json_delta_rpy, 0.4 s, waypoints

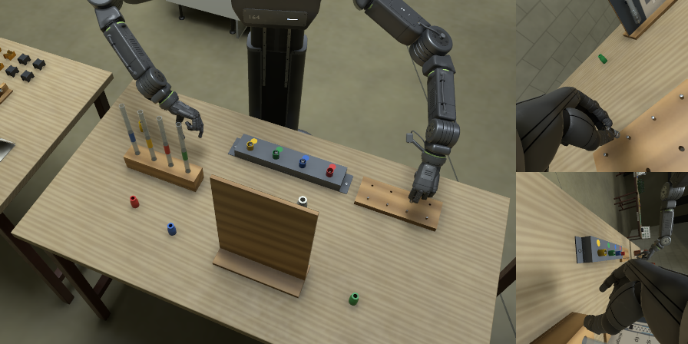R 420 -233 112, 53 12 -84, -22 98 0, 26, tips 13 13 104, 12 66 105, 6 37 62, -8 34 56, -18 33 50. L 574 441 104, 0 1 -100, -96 29 0, 3, tips 13 -31 104, 20 -47 105, 6 -47 105, -8 -34 52, -17 -33 47. Base. Camera 1362 63 1287, -57 -5 -82, -9 100 0

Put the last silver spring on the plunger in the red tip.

{"right": {"position": {"x": 0.3, "y": -0.2, "z": -0.1}, "thumb": {"thumb_x": 0.5, "thumb_y": 0.2, "thumb_z": 0.0}, "index": {"index_x": -0.1, "index_y": 0.2, "index_z": 0.0}, "middle": {"middle_x": 0.0, "middle_y": 0.0, "middle_z": 0.1}, "ring": {"ring_x": 0.0, "ring_y": 0.0, "ring_z": 0.1}, "little": {"little_x": 0.1, "little_y": 0.0, "little_z": 0.1}}, "left": {"position": {"x": -47.2, "y": -112.9, "z": 12.8}, "rotation": {"roll": -0.7, "pitch": 0.2, "yaw": -20.1}, "grip": 0.00, "thumb": {"thumb_x": 0.6, "thumb_y": -6.2, "thumb_z": -2.4}, "index": {"index_x": -0.8, "index_y": 3.7, "index_z": -1.4}, "middle": {"middle_x": -0.2, "middle_y": 3.6, "middle_z": -1.6}, "ring": {"ring_x": -1.0, "ring_y": -0.9, "ring_z": -1.8}, "little": {"little_x": 0.0, "little_y": -1.0, "little_z": -1.7}}, "base": {"forward": 0.1, "left": 0.0, "turn_left": 0.0}}
